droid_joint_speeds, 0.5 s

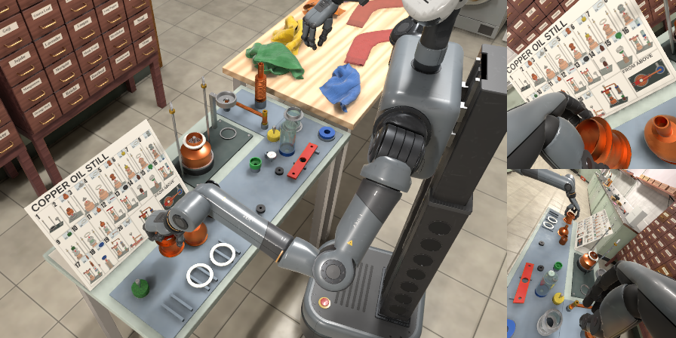R joints 51 145 -44 144 156 -42 -43, 365 -296 1119, 0 0 -100, 67 74 0, 9, tips 17 34 123, 25 60 124, 6 59 125, -13 40 67. L joints 9 47 -5 101 44 -66 7, 589 401 899, 0 0 -100, -99 13 0, 52, tips 17 -8 123, 26 -79 124, 6 -74 125, -13 -40 60. Torso joints 686. Base. Camera 141 992 1956, 22 -63 -74, -95 -32 0

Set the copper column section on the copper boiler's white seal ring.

[0.00, 0.00, 0.00, 0.00, 0.00, 0.00, 0.00, 0.90, 0.000, 0.000, 0.000, 0.000, 0.000, 0.000, 0.000, 0.000, 0.000, 0.000, 0.000, 0.000, 0.15, -0.03, -0.14, 0.49, -0.13, -0.42, 0.41, 0.62, 0.000, 0.000, 0.000, 0.000, 0.000, 0.000, 0.000, 0.000, 0.000, 0.000, -0.002, -0.003, 0.000, 0.000, 0.000, 0.000]
